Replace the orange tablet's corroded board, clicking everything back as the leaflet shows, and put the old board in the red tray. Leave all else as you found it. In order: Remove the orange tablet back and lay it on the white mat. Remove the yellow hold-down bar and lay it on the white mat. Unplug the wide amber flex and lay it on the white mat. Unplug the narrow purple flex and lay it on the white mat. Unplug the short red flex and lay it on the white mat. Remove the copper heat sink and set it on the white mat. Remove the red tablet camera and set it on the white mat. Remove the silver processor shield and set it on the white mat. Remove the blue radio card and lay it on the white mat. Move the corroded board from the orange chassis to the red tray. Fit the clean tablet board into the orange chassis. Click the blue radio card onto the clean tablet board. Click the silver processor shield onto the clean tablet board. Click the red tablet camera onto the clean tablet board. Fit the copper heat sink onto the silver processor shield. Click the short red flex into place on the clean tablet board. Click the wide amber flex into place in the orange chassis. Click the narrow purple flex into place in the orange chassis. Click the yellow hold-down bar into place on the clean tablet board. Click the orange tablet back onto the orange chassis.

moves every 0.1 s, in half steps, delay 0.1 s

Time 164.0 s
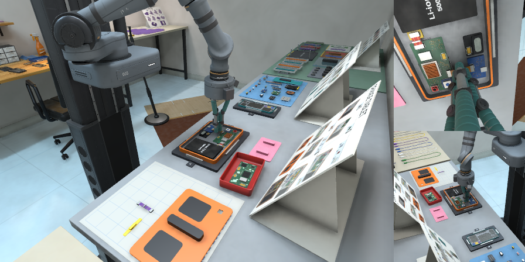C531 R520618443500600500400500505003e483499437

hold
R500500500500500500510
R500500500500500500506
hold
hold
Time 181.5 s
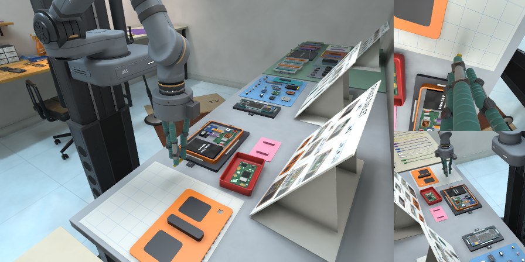C531 R488606388500600499411499455023e457485404

R573504610
R570506609e546516565
R571510609e547520563
R570514609e549520562
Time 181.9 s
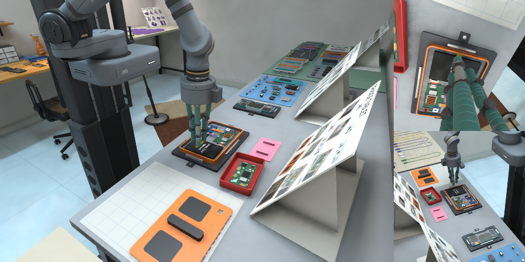C531 R504607412499600499411499455023e469486419

R567520602
R560524589
R539530563
R523526536
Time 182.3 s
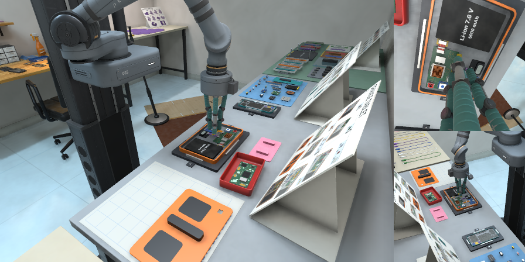C531 R518611434499600499410499455023e481492431

R511516512
R502506501
hold
hold
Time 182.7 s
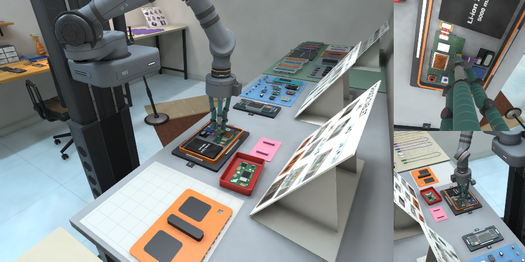C531 R521615438500600500411500455023e484495434

R500506500
R500512498
R500516498
R500514498
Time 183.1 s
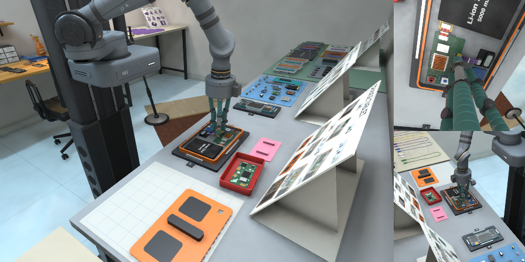C531 R521616438500600500411500455023e484496434

R498512500
R498516499
hold
hold
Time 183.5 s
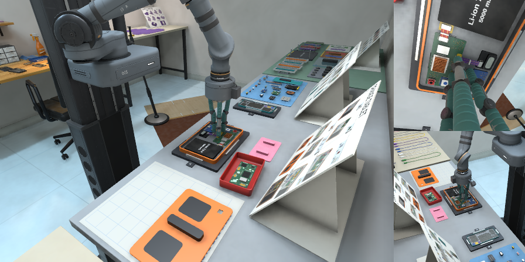C531 R521618438501600500411501455023e485497434

hold
R498512499500498502500
R498510499
R498506500
R500504500500500502500
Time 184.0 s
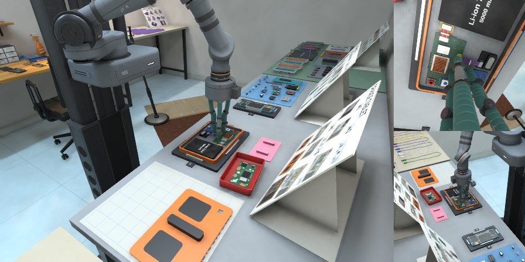C531 R521618438501600500411500455023e485497434

R500500500
R500498500
hold
R500500500
